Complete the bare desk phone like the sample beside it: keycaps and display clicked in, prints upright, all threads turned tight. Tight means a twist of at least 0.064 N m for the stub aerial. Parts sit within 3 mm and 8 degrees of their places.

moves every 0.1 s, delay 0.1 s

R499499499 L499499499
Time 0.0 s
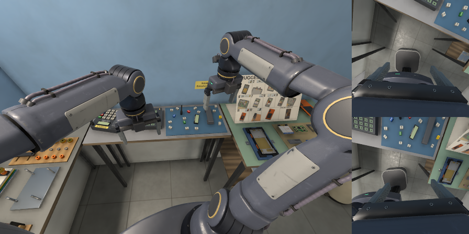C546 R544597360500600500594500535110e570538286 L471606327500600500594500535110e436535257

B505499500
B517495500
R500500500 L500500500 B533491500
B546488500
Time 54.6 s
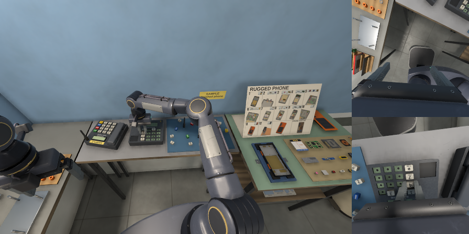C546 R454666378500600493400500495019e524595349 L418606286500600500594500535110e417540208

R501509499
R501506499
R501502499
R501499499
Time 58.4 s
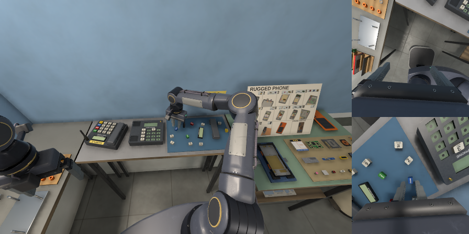C546 R502666391500600500409500542026e561585344 L418606286500600500594500535110e417540208

hold
R501506499
R501511499
R501513499
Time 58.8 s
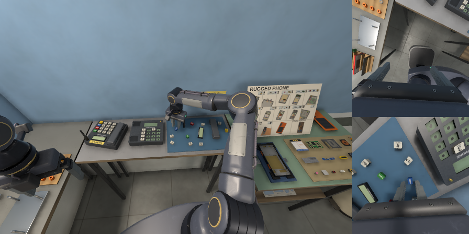C546 R502669391500600500409500542026e561586345 L418606286500600500594500535110e417540208

R500511499
R500507499
R500504499
hold
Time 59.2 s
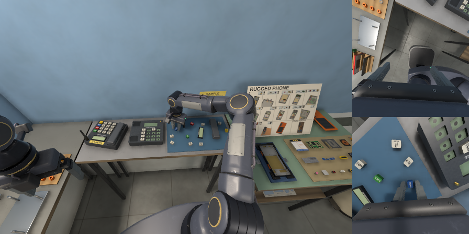C546 R502672391500600500409500542026e560588346 L418606286500600500594500535110e417540208

hold
hold
R501499500500500500474
hold
R500499499
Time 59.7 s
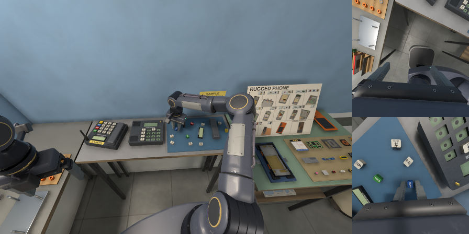C546 R502672391500600500409500542021e560588346 L418606286500600500594500535110e417540208

hold
hold
hold
R500496499
R500490499
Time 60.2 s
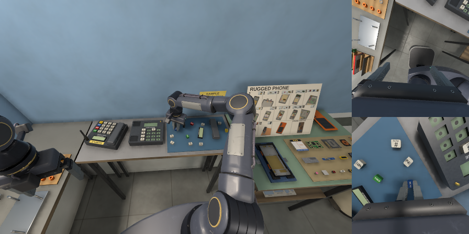C546 R502672391500600500409500542014e560588346 L418606286500600500594500535110e417540208

R495479496500506500500e500492497
R488466490500516500500
R477464483500528500500
R467473476500539500500
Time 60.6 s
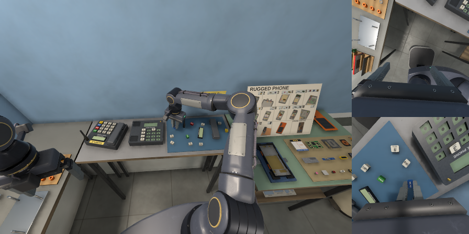C546 R498662388500600500417500555014e558581343 L418606286500600500594500535110e417540208

R461486473500547500500
R459494471500550500500e471488498
R464498474500545500500e474493499
R472500479500536500500
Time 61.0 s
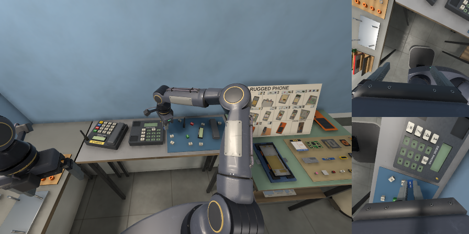C546 R482657377500600500468500595014e547575342 L418606286500600500594500535110e417540208

R483499488500522501500
R493500494500510501500
R499502498
R501505499
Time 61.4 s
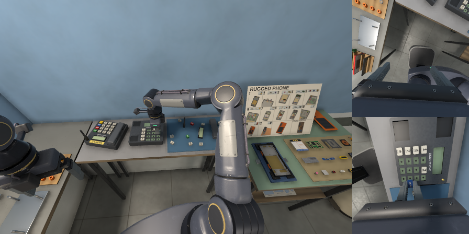C546 R476657373500600500495500600014e543574342 L418606286500600500594500535110e417540208

R501506499500500500500
hold
hold
hold
